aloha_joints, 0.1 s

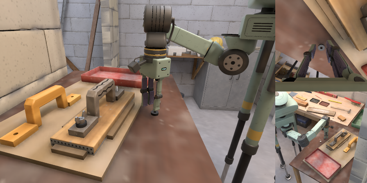R joints 1 109 -79 114 -68 91 54, 440 370 938, 0 0 -100, 88 -47 0, 32. Torso joints 618. Base. Camera 266 811 1169, 42 -82 -38, -88 -47 2
[0.010, 1.907, -1.387, 1.984, -1.188, 1.597, 0.934, 0.27, 0.618, 0.000, 0.000, 0.000]

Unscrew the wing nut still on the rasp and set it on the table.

[-0.057, 1.952, -1.378, 1.838, -1.151, 1.644, 1.186, 0.27, 0.617, 0.000, 0.000, 0.000]
